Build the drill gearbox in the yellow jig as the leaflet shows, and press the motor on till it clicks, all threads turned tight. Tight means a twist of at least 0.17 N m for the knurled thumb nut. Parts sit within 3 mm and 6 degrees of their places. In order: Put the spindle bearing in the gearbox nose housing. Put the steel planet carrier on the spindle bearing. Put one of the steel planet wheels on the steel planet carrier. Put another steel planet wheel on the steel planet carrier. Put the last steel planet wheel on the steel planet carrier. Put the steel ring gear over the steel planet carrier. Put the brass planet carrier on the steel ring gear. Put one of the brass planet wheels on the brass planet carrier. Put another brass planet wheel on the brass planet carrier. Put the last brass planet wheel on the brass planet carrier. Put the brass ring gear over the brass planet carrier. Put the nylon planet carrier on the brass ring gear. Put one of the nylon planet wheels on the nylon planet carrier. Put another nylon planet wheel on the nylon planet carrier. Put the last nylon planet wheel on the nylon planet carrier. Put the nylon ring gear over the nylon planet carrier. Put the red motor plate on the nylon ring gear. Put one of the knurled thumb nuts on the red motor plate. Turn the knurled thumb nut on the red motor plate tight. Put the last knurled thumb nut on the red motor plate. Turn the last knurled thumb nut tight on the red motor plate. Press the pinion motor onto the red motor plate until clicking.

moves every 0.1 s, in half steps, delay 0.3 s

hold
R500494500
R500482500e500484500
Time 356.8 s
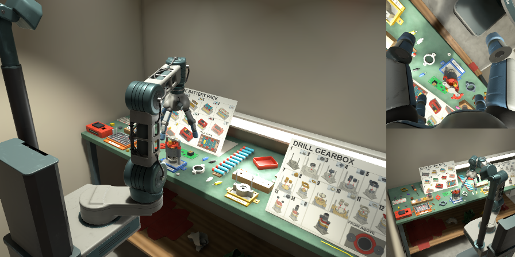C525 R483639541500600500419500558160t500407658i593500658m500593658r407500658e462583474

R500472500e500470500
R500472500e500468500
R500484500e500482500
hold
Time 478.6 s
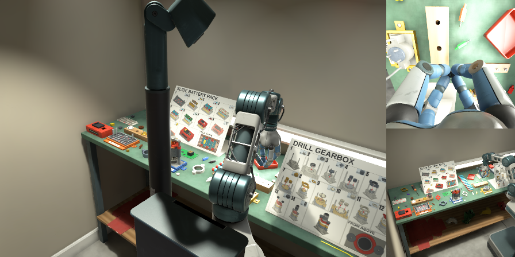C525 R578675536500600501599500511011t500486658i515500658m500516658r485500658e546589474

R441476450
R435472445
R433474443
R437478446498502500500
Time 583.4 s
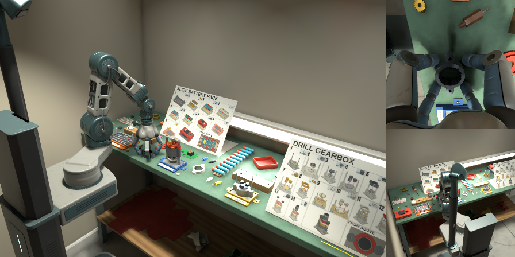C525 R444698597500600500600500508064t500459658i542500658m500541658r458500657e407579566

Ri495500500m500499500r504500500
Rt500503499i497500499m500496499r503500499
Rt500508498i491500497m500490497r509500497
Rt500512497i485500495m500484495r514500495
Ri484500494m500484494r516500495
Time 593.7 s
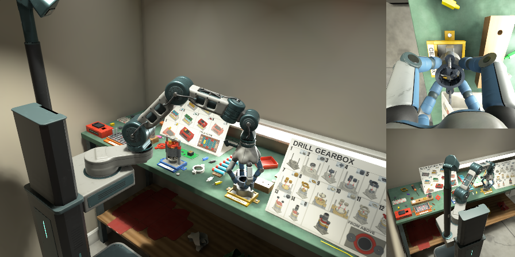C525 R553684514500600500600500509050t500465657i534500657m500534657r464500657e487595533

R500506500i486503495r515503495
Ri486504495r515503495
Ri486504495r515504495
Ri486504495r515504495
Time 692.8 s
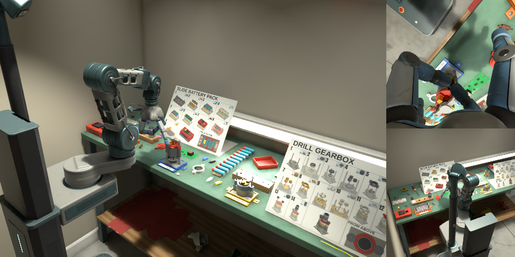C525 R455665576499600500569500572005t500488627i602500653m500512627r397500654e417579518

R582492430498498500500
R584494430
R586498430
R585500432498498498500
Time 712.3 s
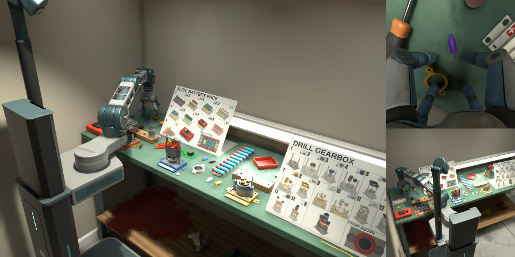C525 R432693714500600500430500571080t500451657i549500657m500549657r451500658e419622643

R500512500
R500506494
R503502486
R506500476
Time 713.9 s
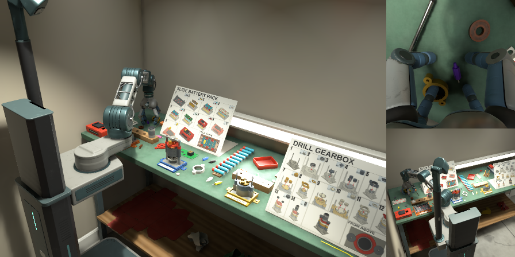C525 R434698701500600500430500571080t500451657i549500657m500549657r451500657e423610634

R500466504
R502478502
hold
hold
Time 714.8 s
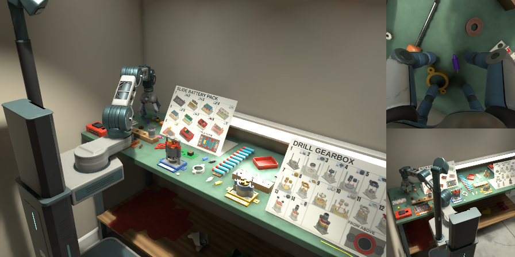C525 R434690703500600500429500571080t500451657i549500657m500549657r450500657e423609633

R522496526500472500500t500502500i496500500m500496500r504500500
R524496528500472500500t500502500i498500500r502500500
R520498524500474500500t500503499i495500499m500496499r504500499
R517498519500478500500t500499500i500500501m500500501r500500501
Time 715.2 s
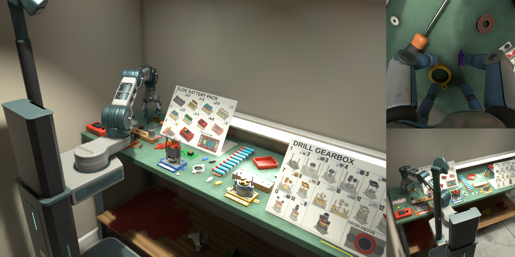C525 R437689707500600500420500560070t500456657i544500657m500545657r456500657e423612636

R511496515500484500500t500500501i501500500
R507496513500488500500m500501501r499500501
hold
hold
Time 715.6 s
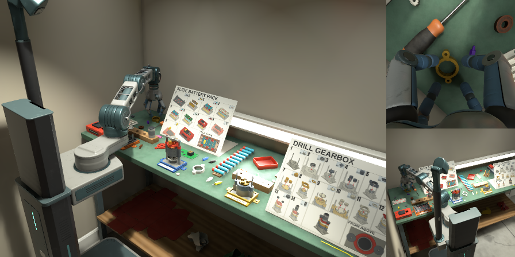C525 R441688711500600499411500545066t500457657i541500657m500542657r458500657e424621641

hold
R504526502
R506550504
R504548502500498500500
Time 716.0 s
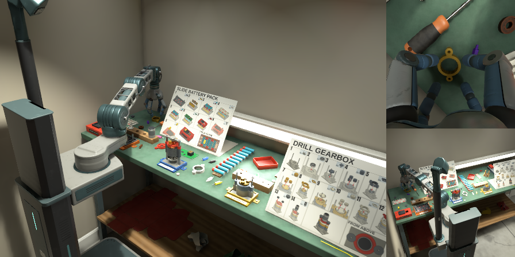C525 R442688712500600499409500541067t500457658i542500657m500543658r457500658e424625643

R502530500
R500514500
R500510500
hold
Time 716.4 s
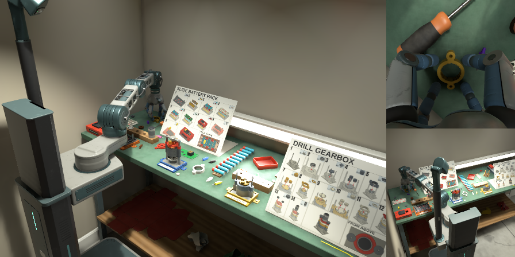C525 R442696713500600499409500540067t500457658i542500657m500543658r457500658e424628643

hold
hold
Rt500506500i496500501m500494500r506500500
hold
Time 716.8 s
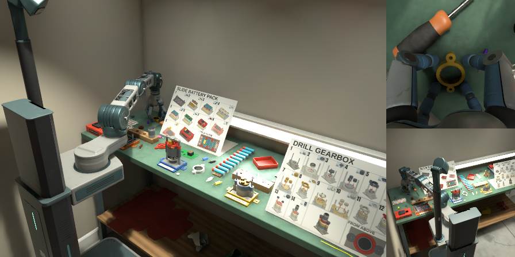C525 R442698713500600500408500540067t500457658i542500657m500543658r457500658e424628643

Rt500506499i495500500m500494499r506500499
Rt500506500i494500500m500494500r506500500
Rt500505500i494500500m500494500r506500500
Rt500499500i494500500m500499500r501500500
Rt500503498i495500498m500494498r505500498
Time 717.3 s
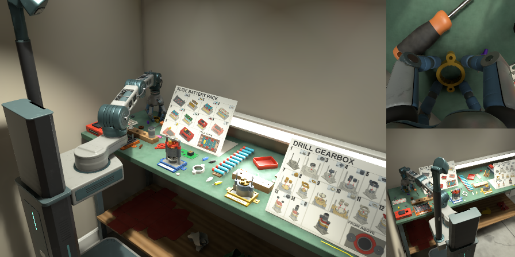C525 R442698713500600500408500540056t500463658i539500658m500538658r463500658e424628643

Rt500508497i490500496m500488496r511500496
Rt500512496i485500494m500483494r517500494
Ri484500494m500483494r517500494
R500496500
R500492500
R500486500
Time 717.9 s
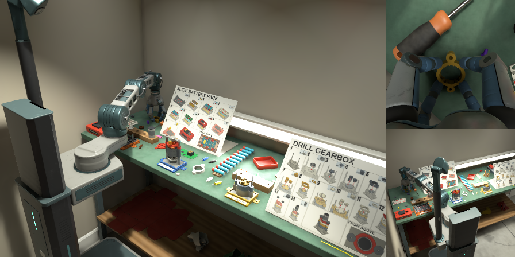C525 R442698713500600500408500540051t500466657i535500658m500536658r465500658e424628643

R498478498
R497470492
R493458481
R490452475e506448470
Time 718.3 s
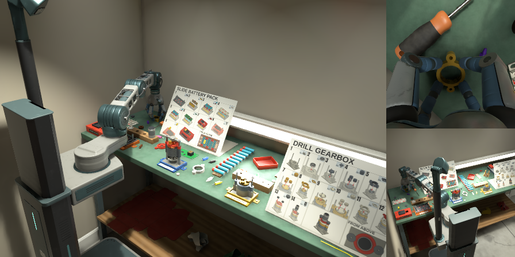C525 R442696713500600500408500540051t500466657i535500657m500536658r465500658e424628643

R488450473e504450470
R492462479e502464476
R495480490500500500500e501482488
hold
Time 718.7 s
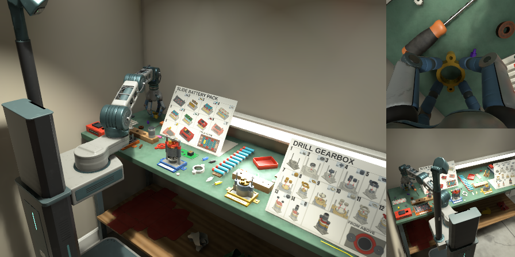C525 R441688709500600500409500540051t500466657i535500657m500536658r465500658e425620640

hold
hold
R499490482500506500500
R499484462500510500500
R503474438500516500500
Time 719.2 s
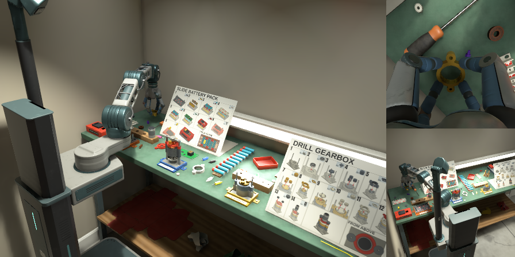C525 R440684707500600500409500540051t500466657i535500657m500536658r465500658e425615637

R504470422500522500500
R509466406500528500500
R514464395500530502500
R521464389498532502500
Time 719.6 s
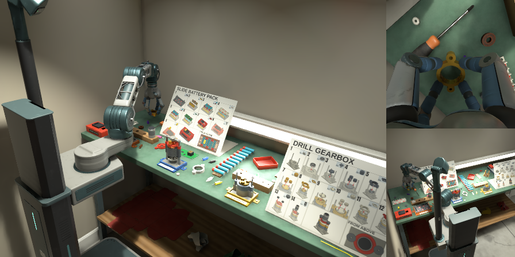C525 R440682700501600500411500546051t500466657i535500657m500536658r465500658e426607630

R525466390498534502500
R531470392498536502500
R536472393498536502500
R544474393498538500500t500510497m499483494
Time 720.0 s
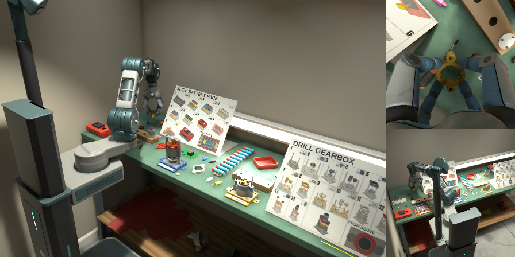C525 R443675680501600501423500564051t500466657i535500657m500536658r465500658e430592610

R548476393498538500500
R550478396498538500500
R554480398498538502500m499483494
R558482400498538502500m499483494
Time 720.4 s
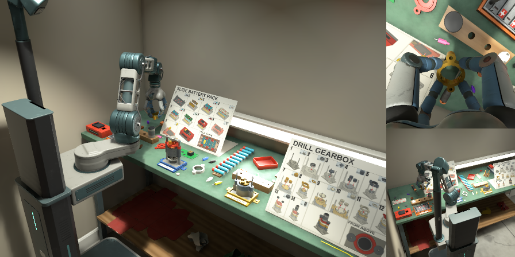C525 R450669657500600501443500582051t500466657i535500657m500536658r465500658e432583590

R562484403498538500500m499483494
R564486403500538500500m499483494
R564488405500538500500m499483494
R568488405498538500500m499483494
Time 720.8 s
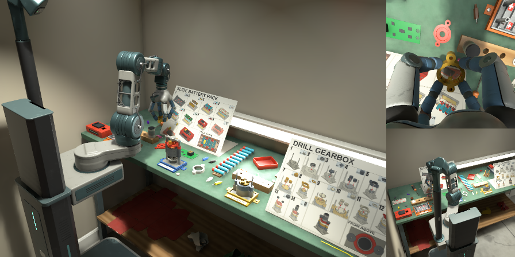C525 R461665636500600500468500595051t500466657i535500657m500536658r465500658e434579572

R567488407498538500500m499483494e508500450
R569490407498540500500m498483494
R571490407500540500500m498483494
R571492409500538500500m498483494
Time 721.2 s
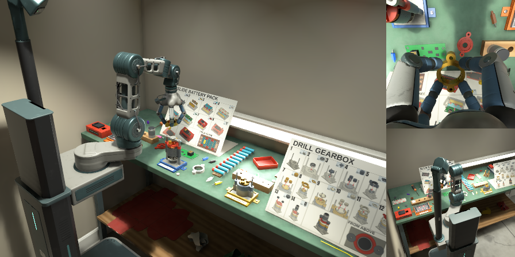C525 R475663615500600500495500600051t500466657i535500657m500536658r465500658e434577559

R569492409500538500500m498483494
R571492407498540500500m498483494
R571492407498540500500m498483494
R571494409500538498500m498483494
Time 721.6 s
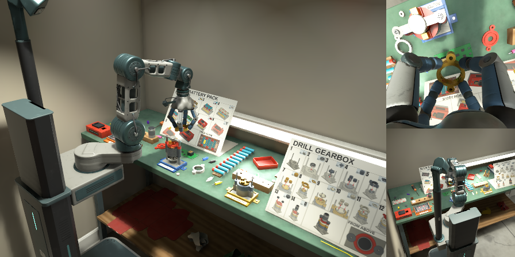C525 R490661596500600500523500597051t500466657i535500657m500536658r465500658e436578551

R571496409500538498500m498483493
R571496409498540498500m498483493
R571498409498540500500m498483494
R571498409500540500500m498483494
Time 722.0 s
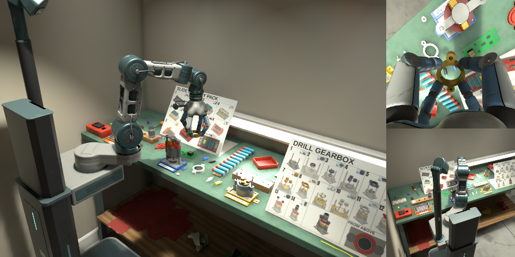C525 R505660577500600500550500587051t500466657i535500657m500536658r465500658e441578546

R571500407500540498500m498483494
R569502407500540498500m498483494
R567504409498540498500m498483494
R567506407498540498500m498483494
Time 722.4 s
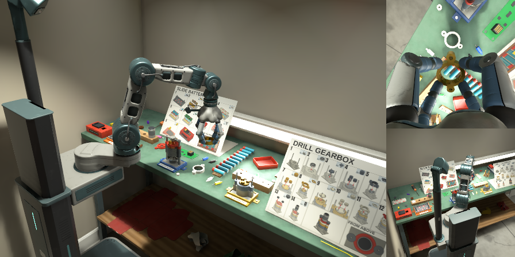C525 R520659558499600500572500569051t500466657i535500657m500535657r465500658e451581543

R569510409500540498500m498483494
R565514411500538500500m498483494
R561516416500536500500m498483494
R552516430498530498500m498483494
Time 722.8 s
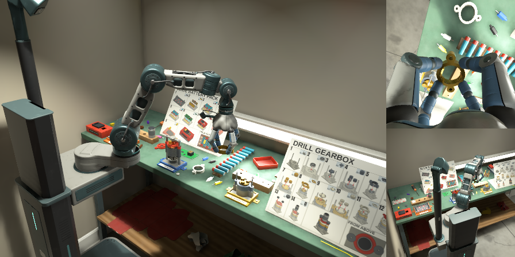C525 R535660538500600500589500545051t500466657i535500657m500535657r465500658e463586537

R543514441498526498500m498483494
R531510458498520498500m498483494
R522508470500514498500m498483494
R511504485m498483494
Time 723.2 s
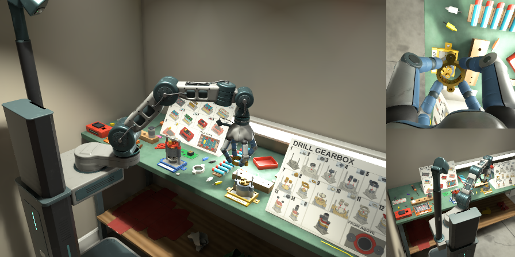C525 R547664521499600500598501520051t500466657i535500657m500535657r465500658e476596530

Rm498483494
Rm498483494r517500494
Rm497483494
Ri485500495m497483494
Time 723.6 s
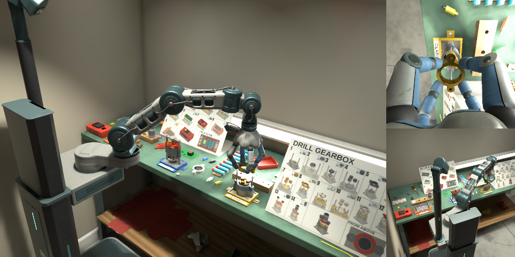C525 R552666513500600500600500510051t500466657i535500657m500535657r465500658e481603526

R502504500t500509497m497483494
R502516500500502500500m497483494
R502522500m497483494
R502518500m497483494
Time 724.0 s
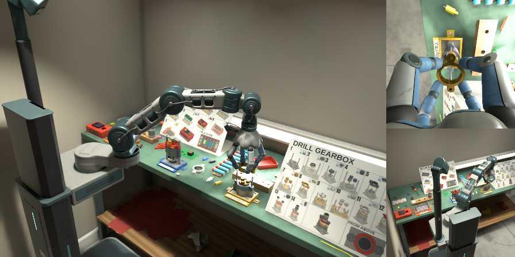C525 R552666514500600500600500510051t500466657i535500657m500535657r465500658e481602526

R500512500m497483494r517500493
R500508500m497483494
R500504500m497483494
R500504500m497483494r517500494
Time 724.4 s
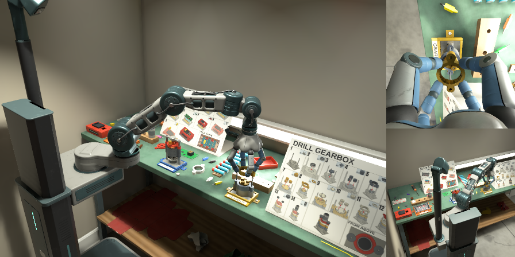C525 R553670514500600500600500509051t500466657i535500657m500535657r465500658e482603526

Rm497483494
Rm497483494
Rm497483494
R500502502m497483494
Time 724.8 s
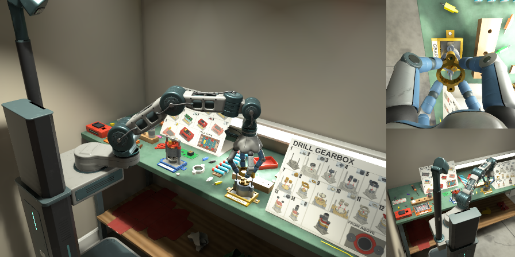C525 R553671513500600500600500509051t500466657i535500657m500535657r465500657e482603526

R500522502m497483494
R500540500m497483494
R502542500m497483494
R502532500m497483494e503506492
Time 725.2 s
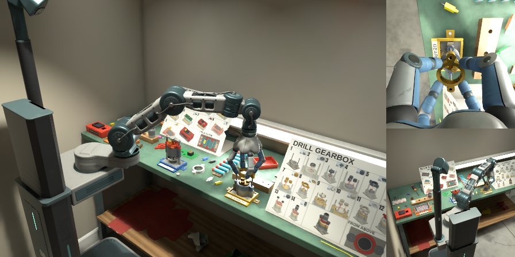C525 R553672514500600500600500509051t500466657i535500657m500535657r465500657e482603526

R500520500m497483494
R500514500m497484494
R502510502m497483494
R502506500m497483494
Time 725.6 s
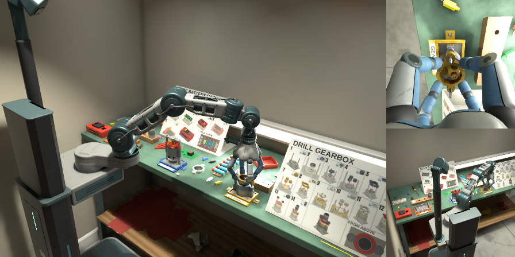C525 R553680513500600500600500509051t500466657i535500657m500535657r465500657e482604526

Rm497483494
Rm497483494
Rm497484494
Rm497483494
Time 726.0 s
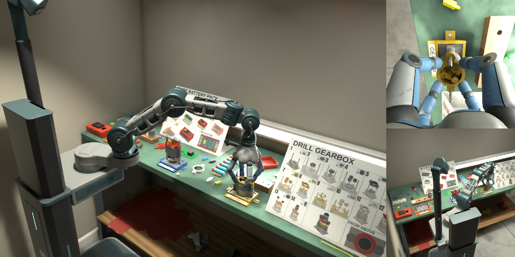C525 R553682513500600500600500509051t500466657i535500657m500535657r465500657e483605525

Rm497483494
Rt500505499i493500498m498492498r509500498
Rt500501500i501500500m500501500r501500500
Rt500498500i502500500m500502500r498500500
Rt500496500i504500500m500504500r496500500
Rt500494500i506500500m500506500r494500500
R500500502t500494500m500505500
Rt500496500
Rt500499500
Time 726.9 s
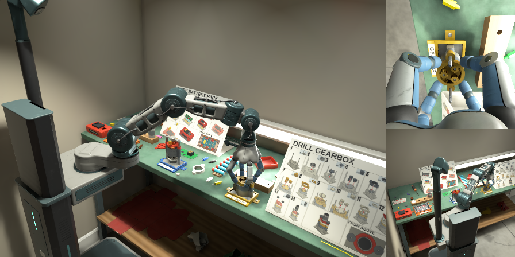C525 R553682513500600500600500509056t500463658i537500658m500538658r463500658e483605525

R498496500
R498492500
R500484500
R500476500
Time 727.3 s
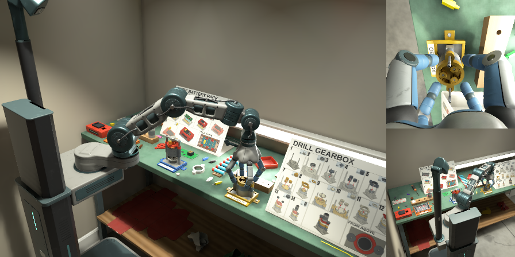C525 R553682514500600500600500509066t500457658i542500658m500542658r458500658e483605525

R500466500
R498454500
R500446500
R500444500
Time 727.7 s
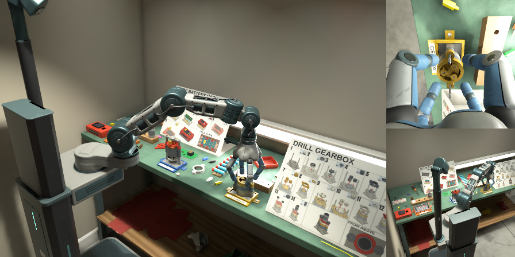C525 R553679514500600500600500509066t500457658i543500658m500543658r458500658e482604525

R500456500
R500478500
hold
hold
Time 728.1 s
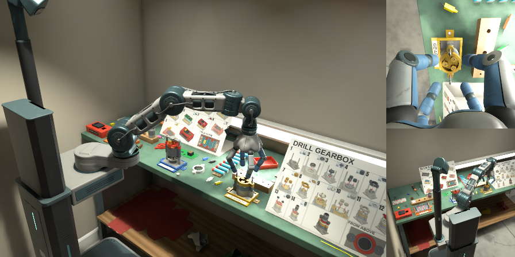C525 R553668514500600500600500509066t500457658i543500658m500543658r458500658e481603526

hold
Rr499500500
Rt500493502i511500502m500507502r488500502
Rt500476504i533500504m500524504r467500504
Rt500464502i562500492m500540502r438500492
Rt500459498i562500484m500542498r438500484
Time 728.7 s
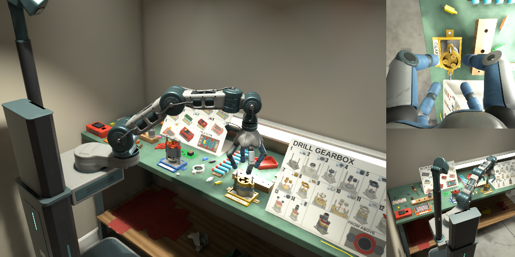C525 R553666514500600500600500509066t500457658i543500658m500543658r458500658e482603526

Rt500472496i547500480m500530496r456500482
hold
Ri514500490r486500489
hold
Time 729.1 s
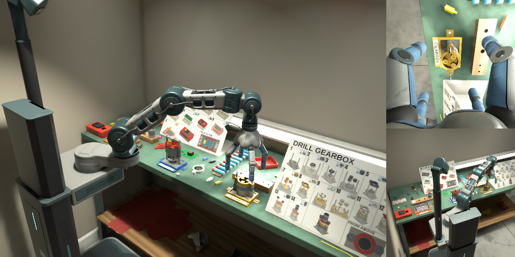C525 R553666514500600500600500509138t500421661i596500655m500578661r403500656e482603526

R498498502t500505500m500495500
R485498511500498500500t500512500m500489500
R470498522500496500500t500511500
R453496534500492500500t500510499m500490499
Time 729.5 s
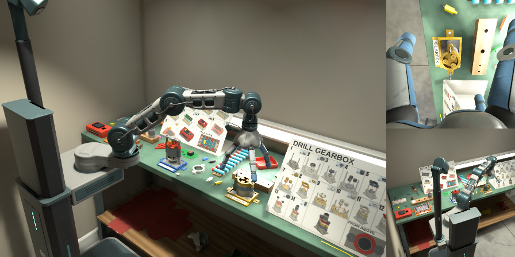C525 R553666514500600500600500509160t500407658i622500640m500593658r378500640e482603526

R440492545500490500500t500511499m500490499
R427490557500488500500t500511500m500490500
R419490564500486500500t500512500m500489500
R414490570500484502500t500513500m500489500
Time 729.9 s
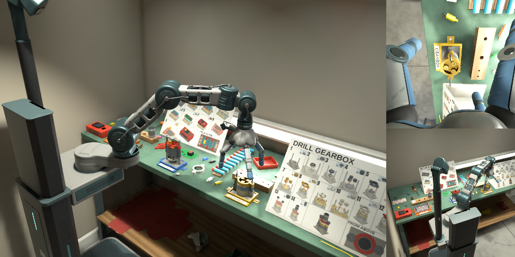C525 R547665518500600500599500512143t500420658i624500639m500581658r376500638e476596528

R416490570500484502500t500512500m500489500e424462522
R416490570500484502500t500512500m500489500e427470516
R416492568500484502500t500512500m500489500
R418492572502484502500t500512499m500489500
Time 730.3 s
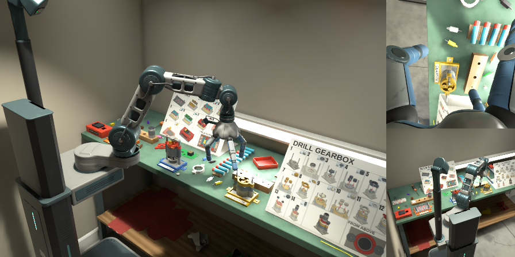C525 R531663530501600500598499522114t500435657i624500639m500569658r376500638e460584535

R420492574502484504500t500512489m500488500
R420492574500484504500t500512480m500488495
R420492576500482502500t500512474m500488486
R422492576500482502500t500504488m500489480
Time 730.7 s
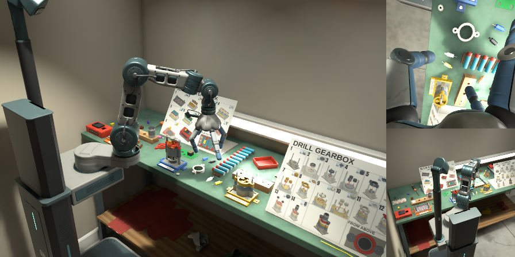C525 R514661545502600500594498533086t500451657i624500639m500556658r376500638e443578538

R424494576502482502500t500504490m500488474
R424496578502482502500t500500499m500498500r501500500
R424498578500482502500t500504495i498500502m500497503r504500503
R426498578500482502500t500499500i500500499m500500498r499500500
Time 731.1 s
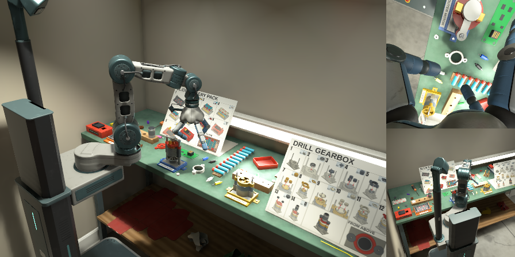C525 R499660559502600500590499543058t500465634i624500639m500542650r376500638e429577541

R427500581500480502500t500501499i499500500m500496492r500500501
R427502581500480502500t500500499i501500499m500500490r498500498
R429504581500480502500t500499500m500500497e496504504
R431506581502482502500t500502498i499500501m500499500r501500500
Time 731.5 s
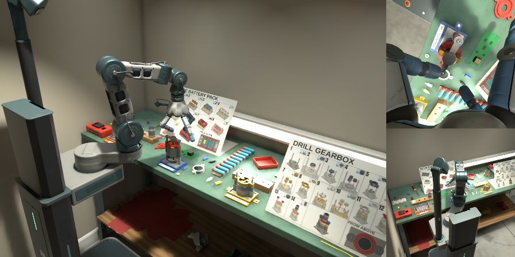C525 R481659577501600500583499556048t500468629i623500639m500535640r378500640e420578541

R431508581502482502500t500500499i501500500m500499496r500500499
R431510585502480502500t500502498i499500501m500498498r501500501
R431512585500480502500t500503498i495500504m500496497r503500503
R433514583500480502500t500505497i493500506m500494497r506500505
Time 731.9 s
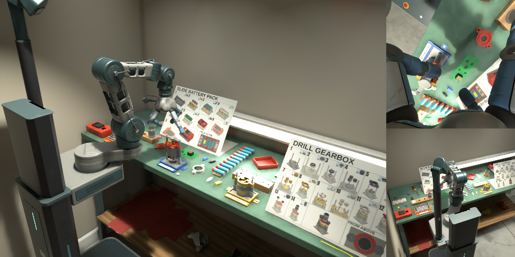C525 R466660594501600499574500567048t500467629i624500639m500534632r377500639e418580542

R435516583502480500500t500499500i502500498m500501497r498500499
R435518583502480500500m500503498
R437520583502480500500
R437524585502482502500
